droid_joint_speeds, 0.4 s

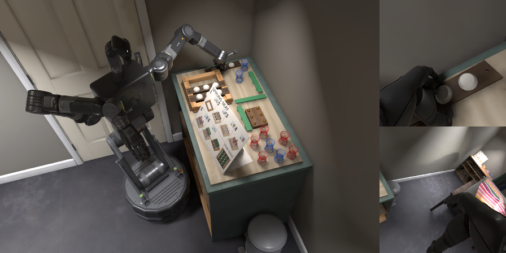R joints -10 146 39 114 -63 58 -124, 398 -174 463, 0 0 -100, 100 0 0, 96, tips 15 -12 123, 21 106 124, 4 106 125, -13 107 122, -28 104 102. L joints 80 116 -127 78 64 -58 140, -49 792 26, 10 16 -98, 91 -42 3, 41, tips 15 -8 117, 15 -85 118, 6 -44 74, -9 -40 66, -21 -39 59. Torso joints 370. Base. Camera 1188 -463 1607, -50 36 -79, 66 75 -8

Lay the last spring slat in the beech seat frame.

[0.00, 0.01, 0.01, 0.00, 0.00, 0.00, 0.01, 0.00, 0.000, 0.000, 0.000, 0.000, 0.000, 0.000, 0.000, 0.000, 0.000, 0.000, 0.000, 0.000, 0.000, 0.000, 0.000, 0.04, -0.05, -0.09, -0.06, 0.03, 0.05, 0.01, 0.57, 0.000, 0.000, 0.000, 0.000, 0.000, 0.000, 0.000, 0.000, 0.000, 0.000, 0.000, 0.000, 0.000, 0.000, 0.000, 0.000, 0.000, 0.000, 0.000]
